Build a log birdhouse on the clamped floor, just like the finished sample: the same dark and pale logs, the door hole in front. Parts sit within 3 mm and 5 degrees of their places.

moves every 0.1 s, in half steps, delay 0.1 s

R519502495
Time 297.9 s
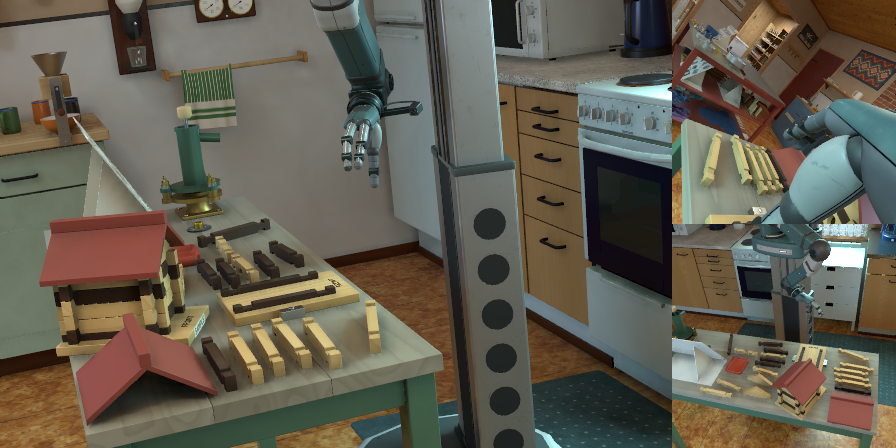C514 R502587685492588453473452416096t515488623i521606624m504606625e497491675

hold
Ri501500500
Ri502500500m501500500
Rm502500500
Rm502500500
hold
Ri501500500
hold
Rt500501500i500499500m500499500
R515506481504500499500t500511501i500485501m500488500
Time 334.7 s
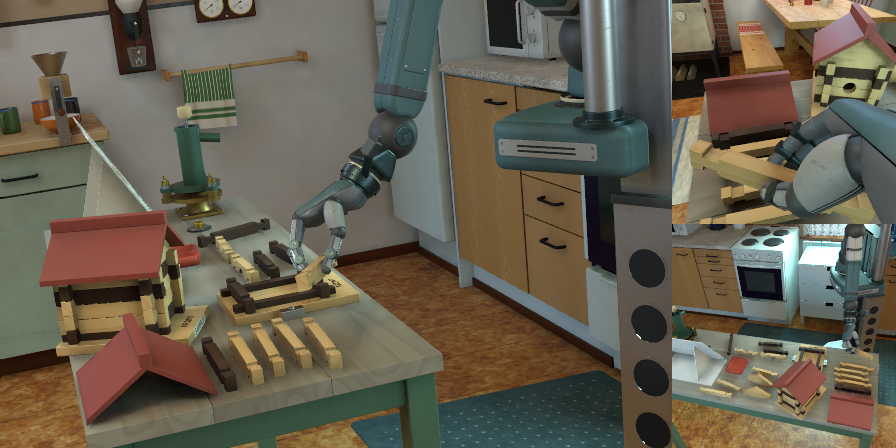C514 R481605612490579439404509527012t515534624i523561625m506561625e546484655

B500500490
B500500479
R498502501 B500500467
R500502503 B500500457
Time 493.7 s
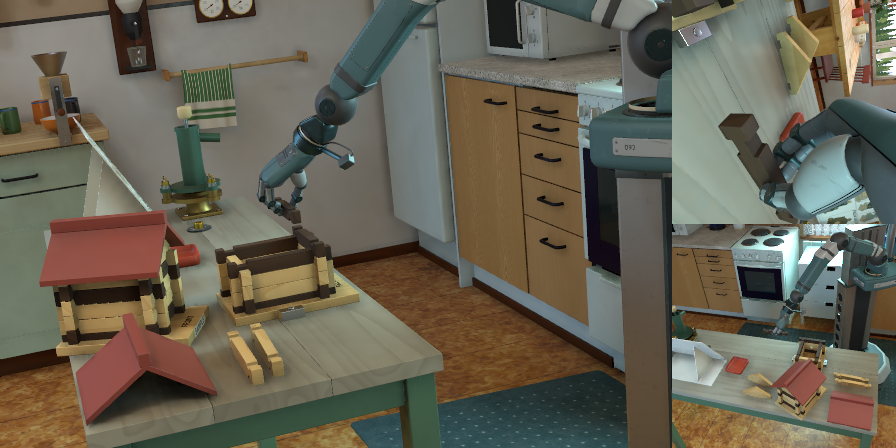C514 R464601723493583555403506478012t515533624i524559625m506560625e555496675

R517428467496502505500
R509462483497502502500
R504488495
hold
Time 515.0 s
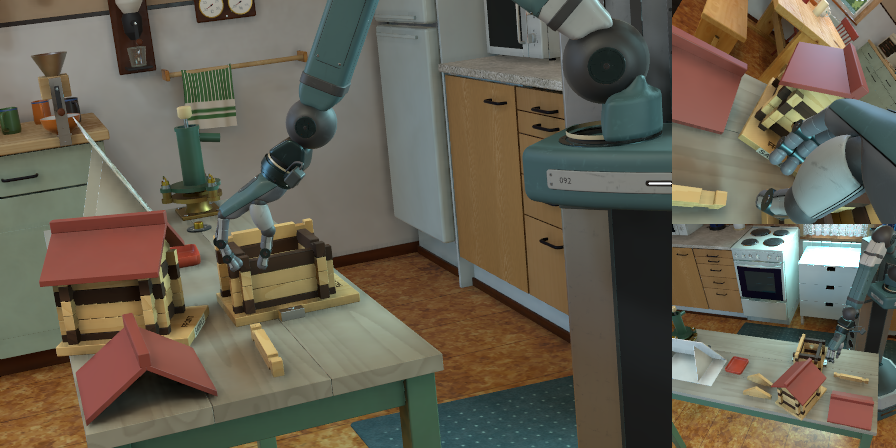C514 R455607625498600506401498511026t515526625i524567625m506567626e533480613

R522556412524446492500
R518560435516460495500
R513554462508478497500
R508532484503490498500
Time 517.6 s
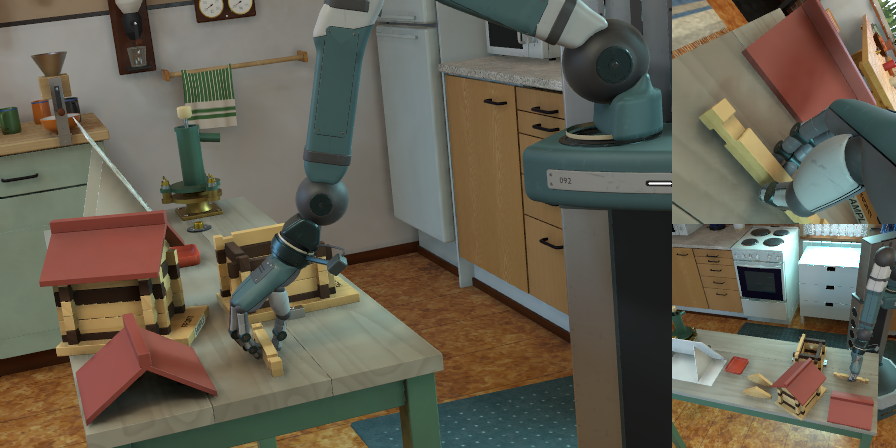C514 R459632608499598521403505475012t515534625i524561626m507560626e520495607

R503478508497504502500
R505458514492512503500m500494497
R511454524483528508500
R516458533475542510500
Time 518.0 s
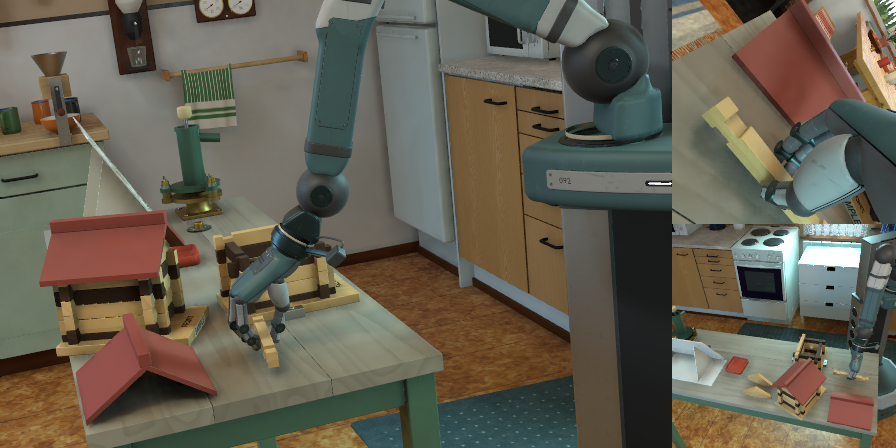C514 R459626609499598518402502481011t515534625i524561625m506560625e524489608

R518466542468550515500
R518472546467554516500
R521476547464554515500
R521478547464552518500
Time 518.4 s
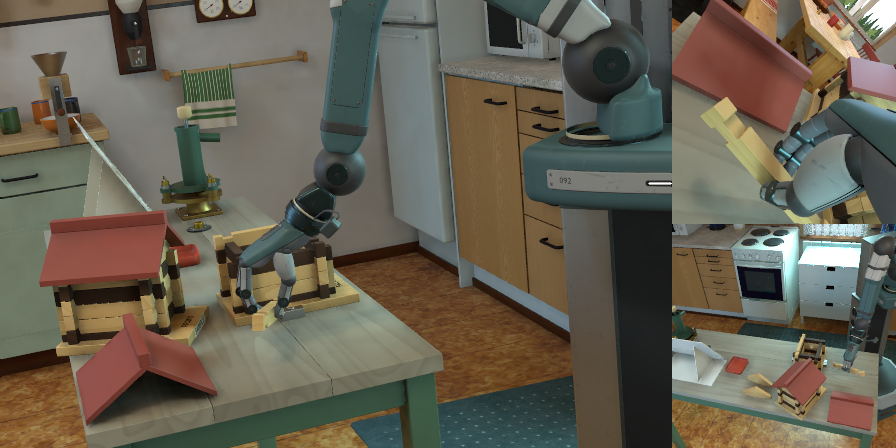C514 R462619615491600496402492519011t515534625i524561625m506560625e528485613

R524480547464552518500
R527480548464550518500
R528482546462550519500
R528486546460550521500
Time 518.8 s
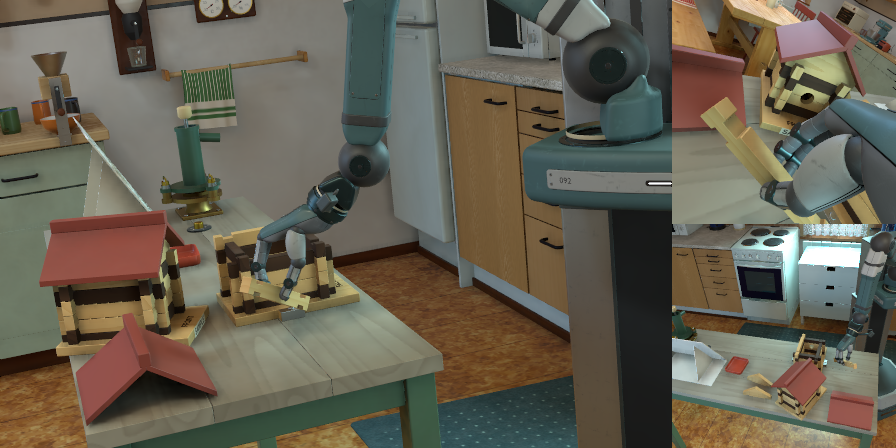C514 R465614622473593477418490556011t515534625i524561625m506560625e531483618

R526492543463544521500
R525500539469538519500
R519516531477526513500
R512528521485516509500
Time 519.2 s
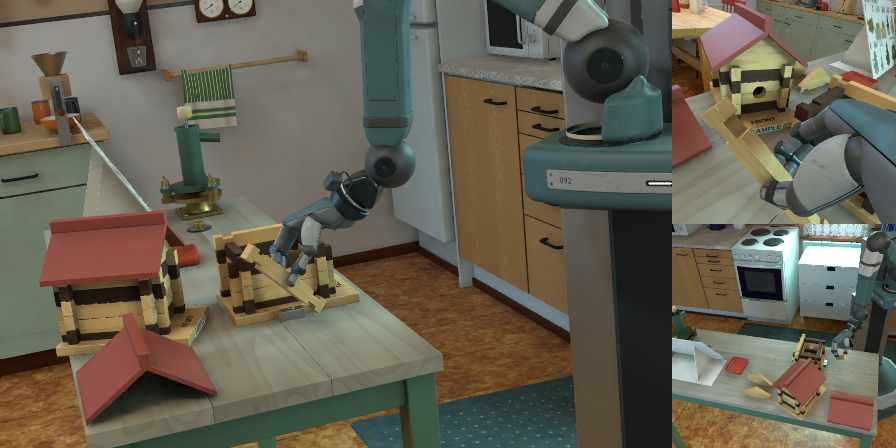C514 R469612628452581466440498580011t515534625i524561625m506560625e529486622

R499532508491506505500
R487532500494500502500
R482530494
R484530492496498501500
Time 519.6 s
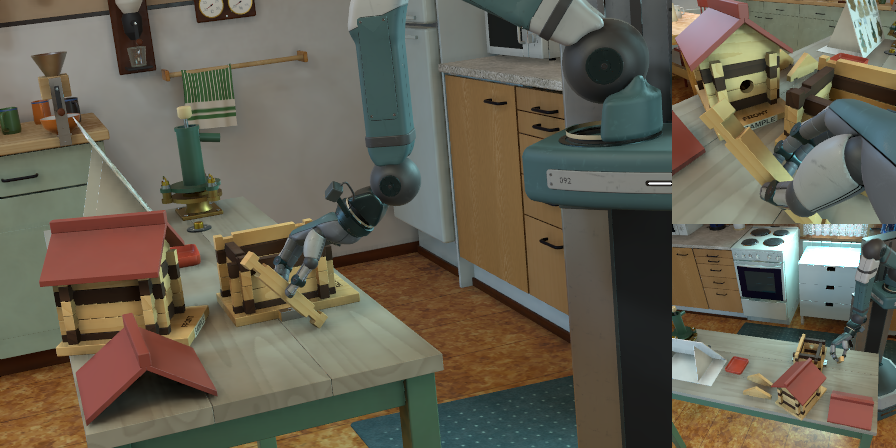C514 R466619627448577463444501583011t515534625i524561625m506560625e524492622

R485530494496498501500
R486530495
R488532497498498501500
R490534497498498501500
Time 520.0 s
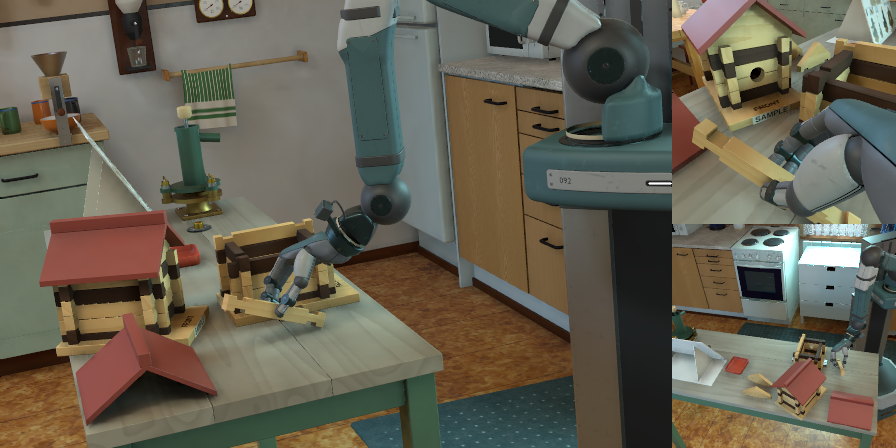C514 R462625624448576461443503582011t515534624i524561625m506560625e519499621

R494534499
R498530501498500501500
R501520504t500511497m500495499
R503506508
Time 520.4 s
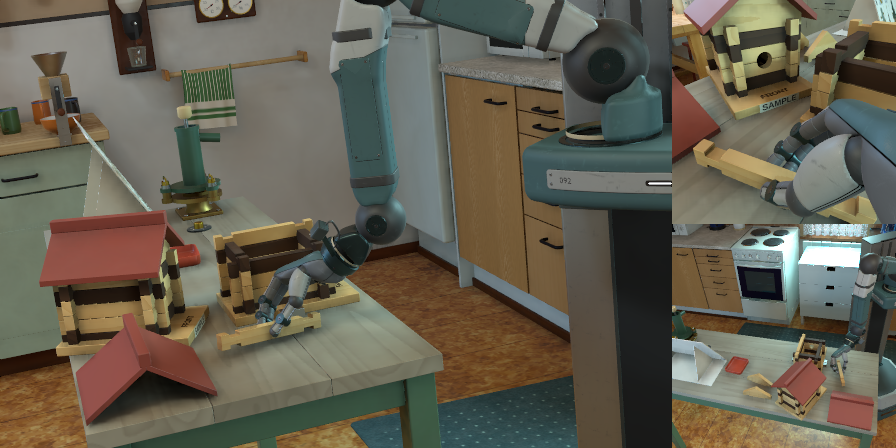C514 R460632623448575460442504582011t515534624i524561625m506560625e516505621

R504474512
R504440522499504498500
R504410545496510498500
R507394568495514496500
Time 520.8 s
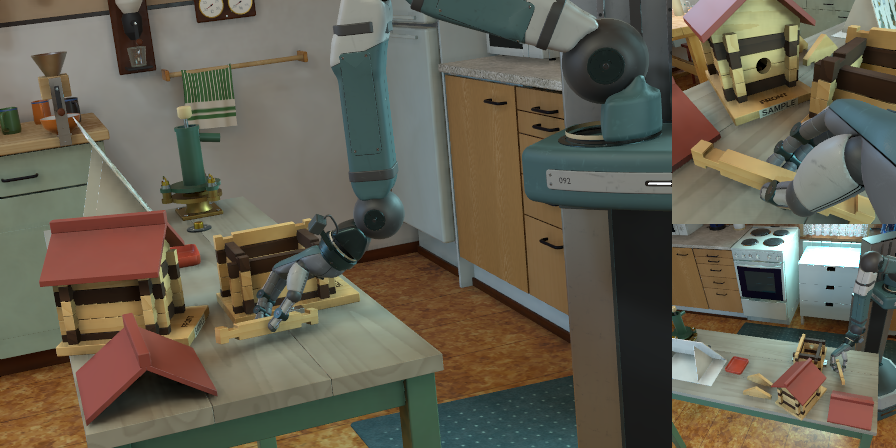C514 R460623625448575461444505583012t515534625i524561625m507560626e522494622

R512394587496518495500
R516400596495520494500
R521412602492522493500
R524428603494522495500
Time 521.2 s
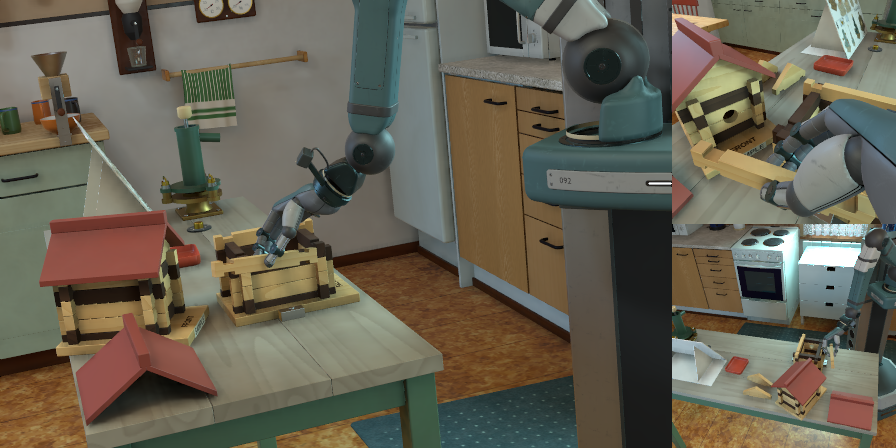C514 R461602641445576466457509590012t515534625i524561625m507560626e540477625

R524462593496518495500
R522498574496514495500
R518530552496508498500
R515542532497504500500
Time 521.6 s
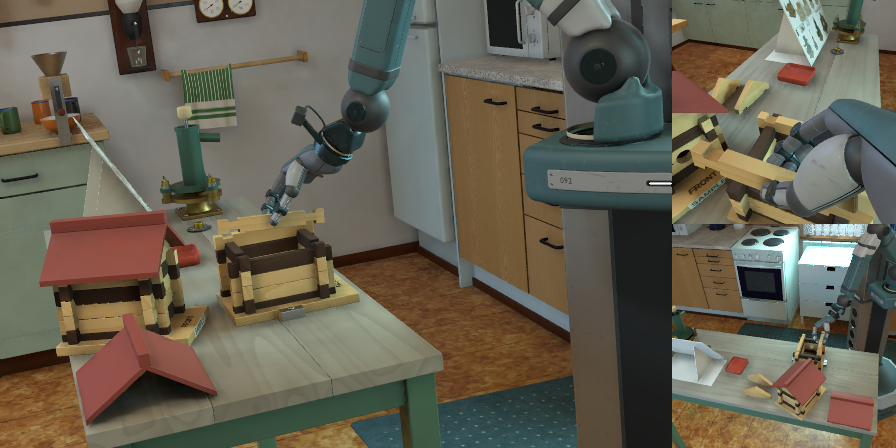C514 R463596656444577470469514594012t515534625i524561625m507560626e543475629

R513530520
R512512516
hold
hold
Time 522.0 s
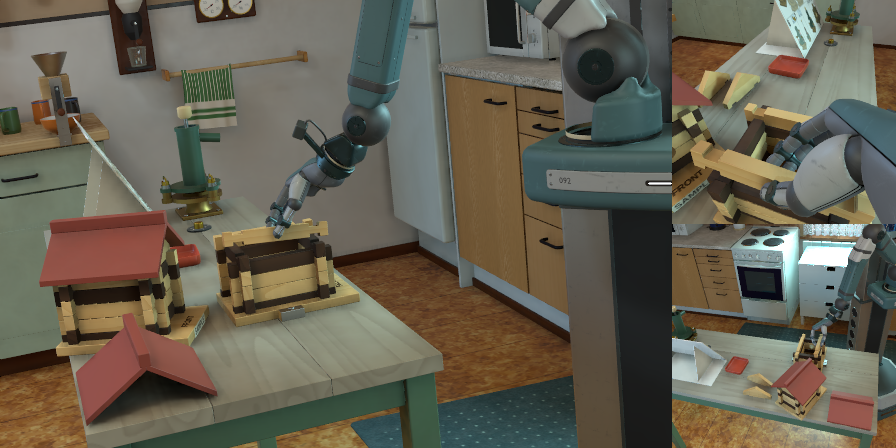C514 R464601658444577470470514594012t515534625i524561625m507560626e541478630

hold
hold
R511500514
R512500516500500500500
R513500517
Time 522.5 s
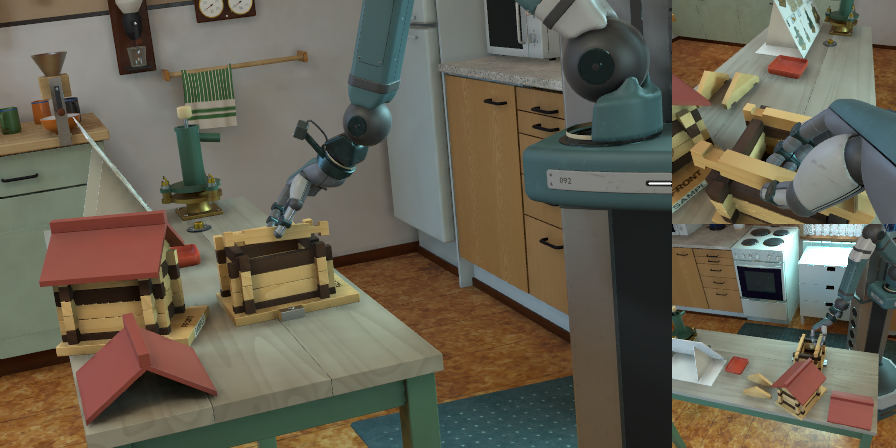C514 R464601658444577471471514594012t515534625i524561625m507560626e541478630

hold
hold
R509502511t502511496m499494497
R509504508500496500500
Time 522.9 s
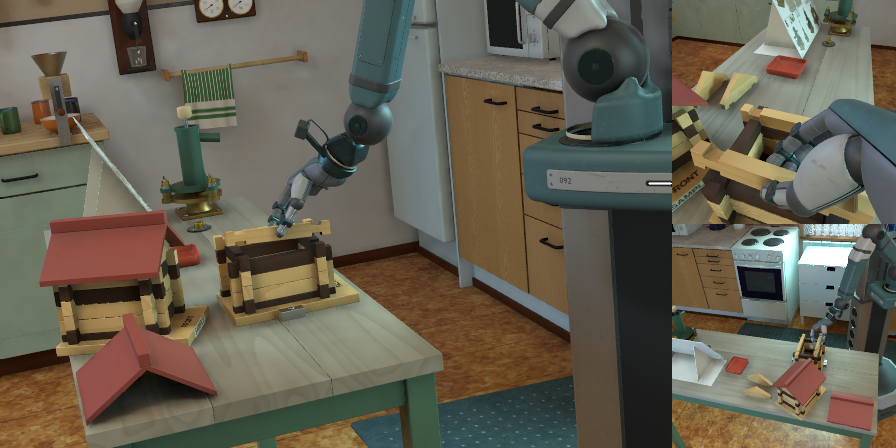C514 R465601658444577471471514595011t515534625i524561625m507560626e541478631

R509506508500496497500
R510508510
R509510511500498500500
R509512511
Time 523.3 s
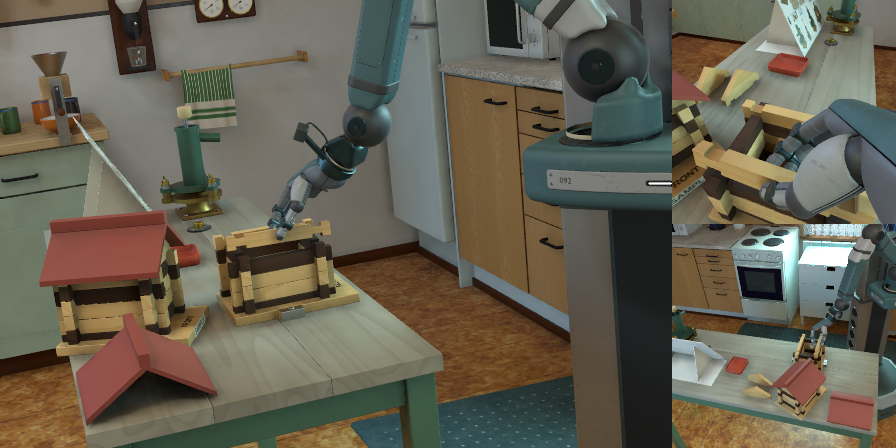C514 R465603658445578470469514594011t515534624i524561625m506560625e540478631

R510512513
R510512513
R509512511
R509512511
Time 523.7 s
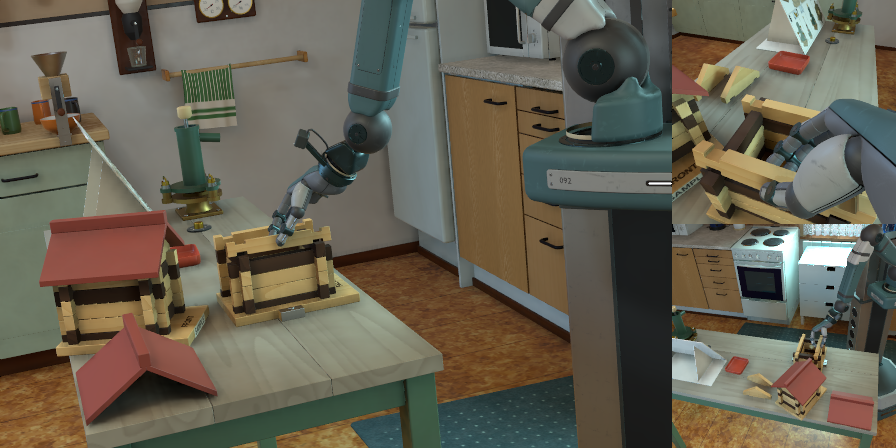C514 R464605658445578470469514594011t515534624i524561625m506560625e538480632

R509510511
R509506511
hold
hold
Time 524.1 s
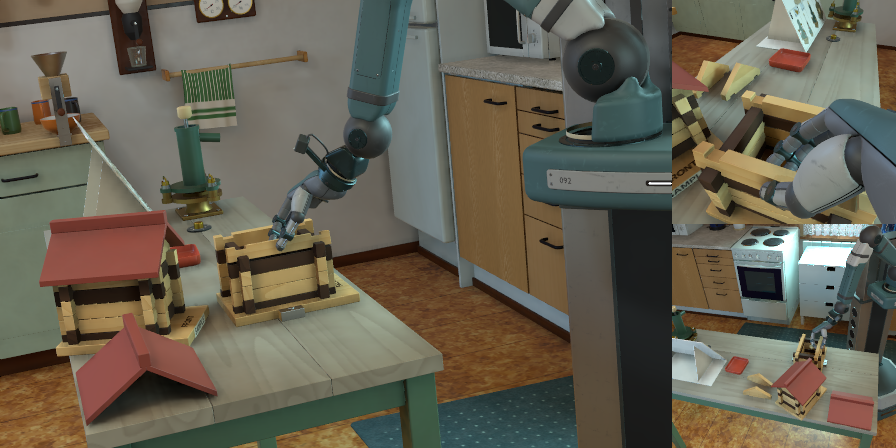C514 R464607657445578470469514594011t516534624i524561625m506560625e538481632

hold
Rt500506499i500497499m500497499
Rt500501500i500499500m500499500
Rt500498500i500502500m500502500
Rt500496500i500505500m500504500
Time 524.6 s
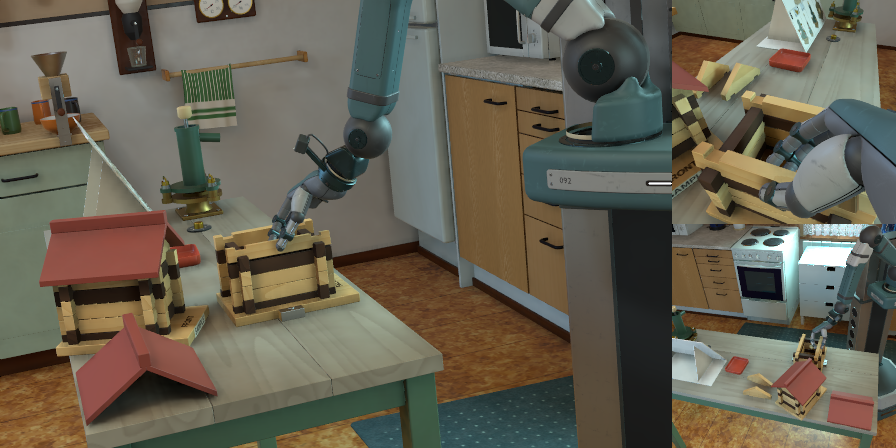C514 R464607657445578470469514594014t515532625i524562625m506561626e538481632

Rt500494500i500507500m500507500
Rt500494500i500504500m500506500
Rt500497500i500502500
Rm500501500
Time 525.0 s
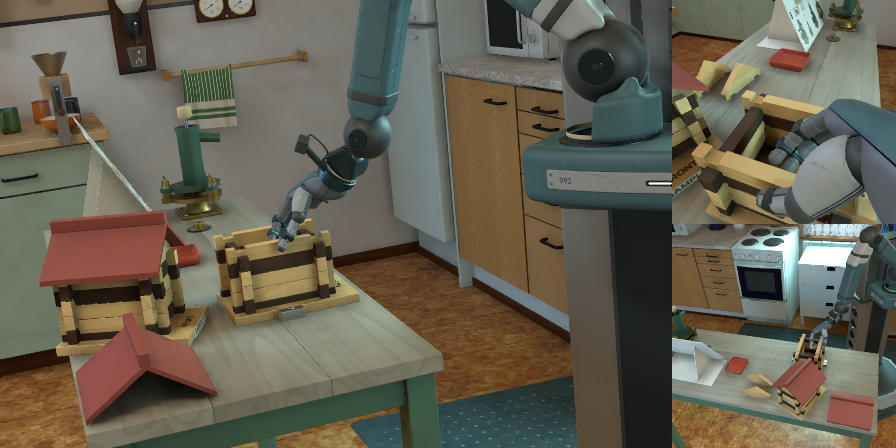C514 R464607657445578470469514594026t515526625i524567625m506568625e538481632

R510500513
hold
R510486513
R510462513
R507444502502494499500
R499440486505486496500
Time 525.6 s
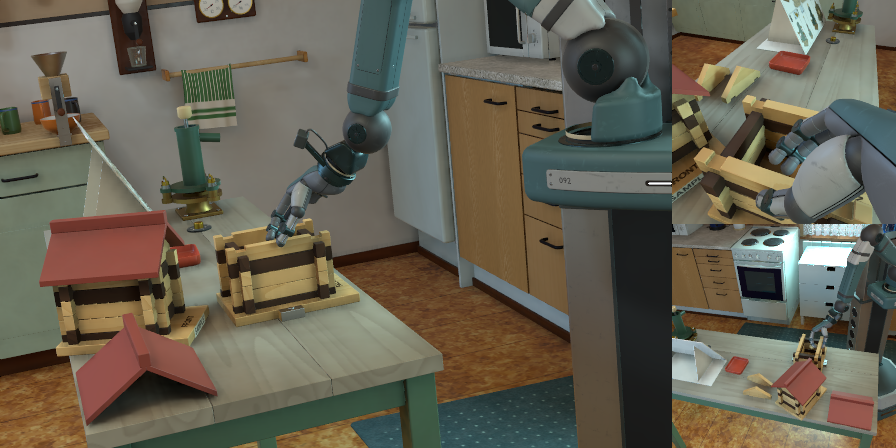C514 R464601657445578470469514594026t515526625i524567625m506568626e542476629

R488448456509474493500
R478460423514460489500
R476472397520448487500
R476482384522442486500
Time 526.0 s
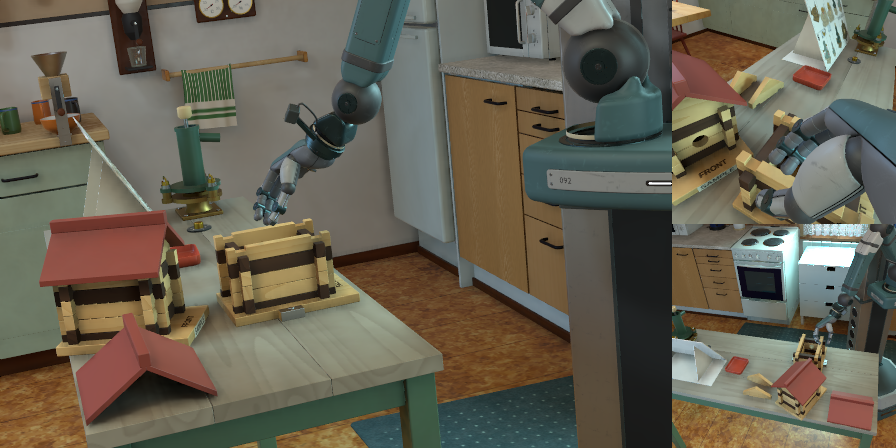C514 R461592644458585467449508586026t515526625i524567625m506568626e547470620

R481488378523442487500
R487490373524440489500
R496492371523440490500
R502492369523440490500
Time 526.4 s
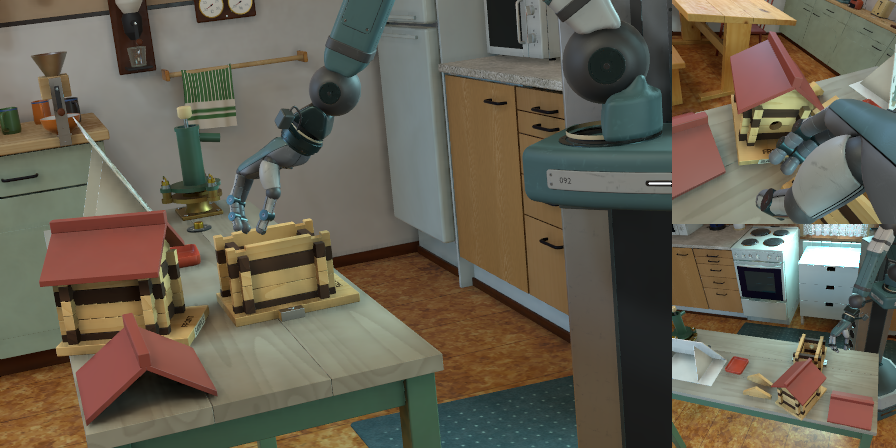C514 R457589618480593470418501558026t515526625i524567625m506568626e548468610

R508492370522440493500
R513492373522442496500
R517494391519450495500
R517498414515462496500
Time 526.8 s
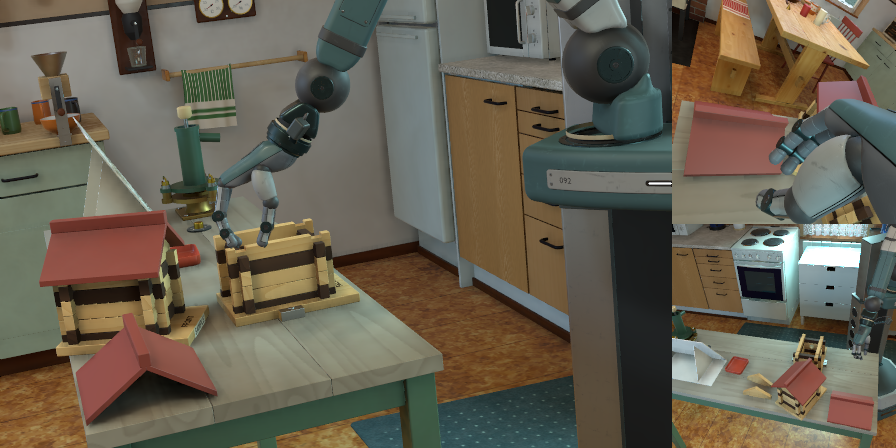C514 R459588593496598482402499520026t515526625i524567625m506568626e550467602

R513500442509476498500
R508502471
R505502491500498500500
hold
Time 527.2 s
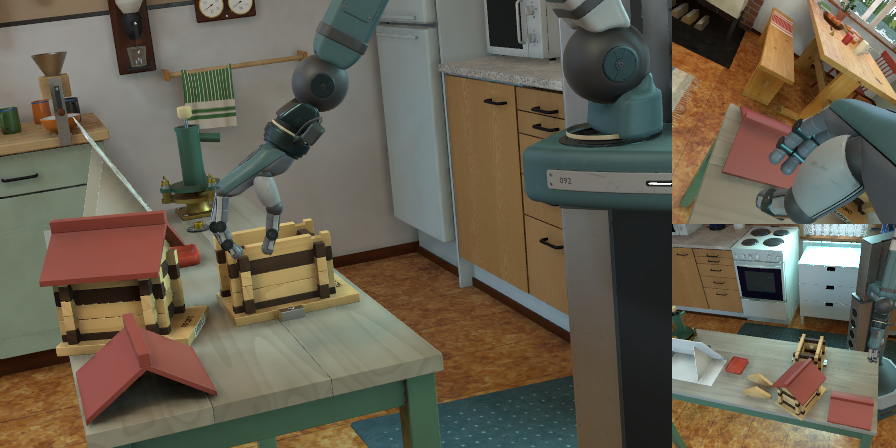C514 R461588584499599487400500505026t515526625i524567625m506568626e550467600

hold
hold
R503500498
R502500496
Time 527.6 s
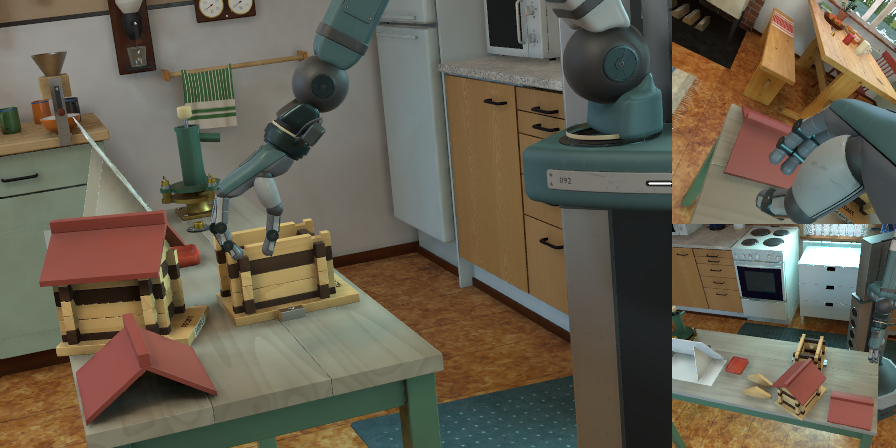C514 R461588583500599487400500505026t515526625i524567625m506568626e550467599

R501500494
R501500494498500501500
hold
R502500499500500500500
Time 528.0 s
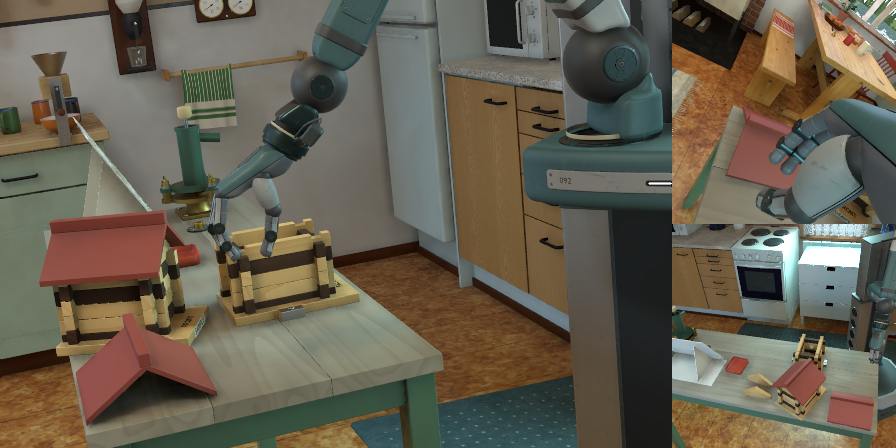C514 R461588582499599487400500505026t515526625i524567625m506568626e550467599

R503500500
hold
B498500498
B492500490
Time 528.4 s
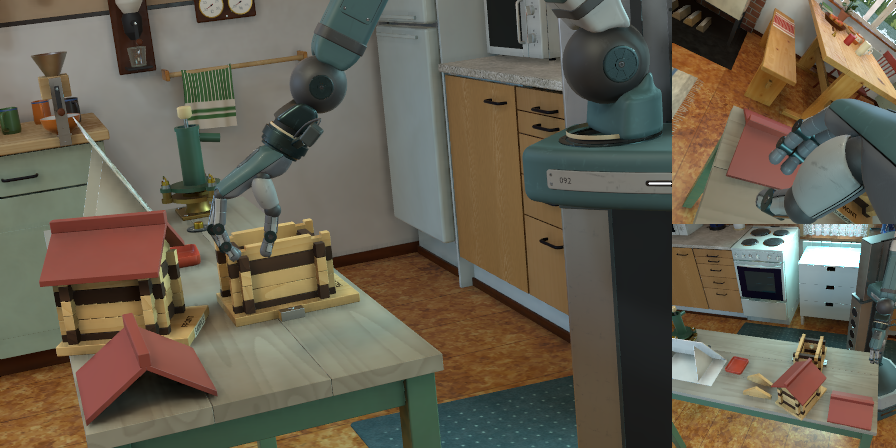C514 R460588582500599487400500505026t515526625i524567625m506568626e550467599

B482501476
B471501461
R508496501 B462502451
B455502440
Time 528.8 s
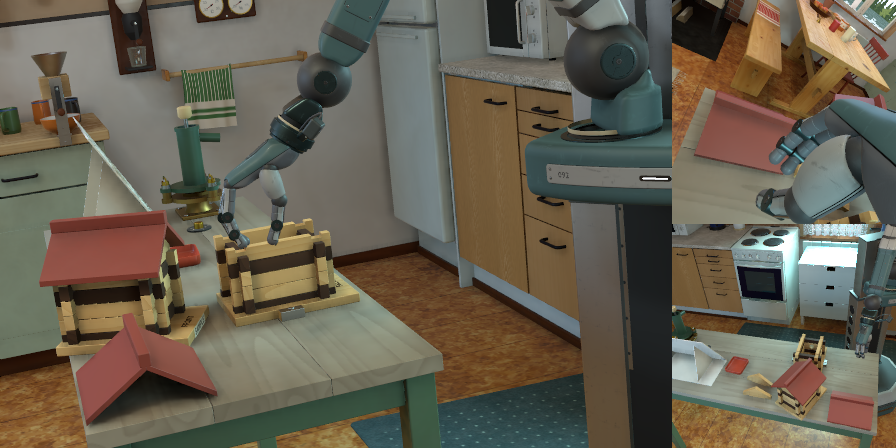C514 R464588606498599487401500515026t515526625i524567625m506568626e556467613

R509498493 B449504429
B446504426
R505502496 B446504426
R504500492 B448504430
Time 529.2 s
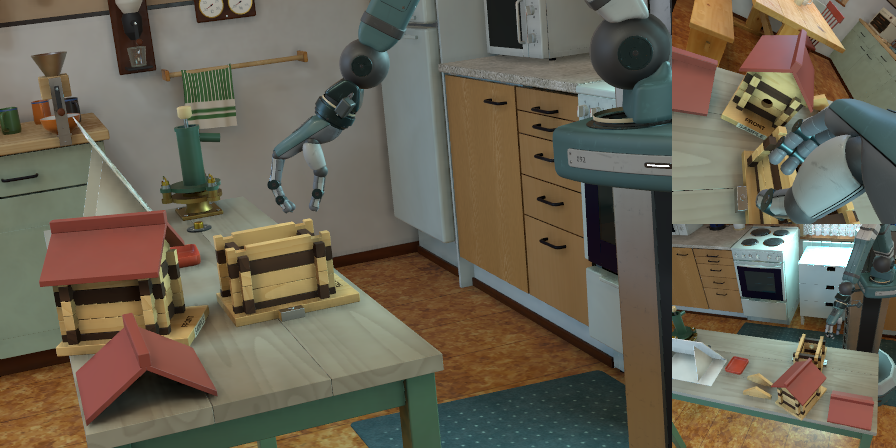C514 R481588653495599487407500536026t515526625i524567625m506568626e572467639

B452503434
B456503443
R471518502 B465502453
B475501466
